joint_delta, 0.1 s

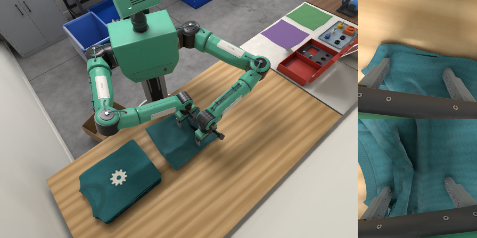R joints 92 3 -105 106 -92 72 80, 410 108 844, -2 4 -100, 38 -92 -5, 95. L joints 84 40 -96 106 82 -85 -91, 548 169 842, -2 4 -100, 37 -93 -5, 95. Torso joints 583. Base. Camera 1007 -54 1900, -51 10 -86, 30 95 -7

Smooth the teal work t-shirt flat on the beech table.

R496496499497496496502503 L498506497504495501498503 B500500500
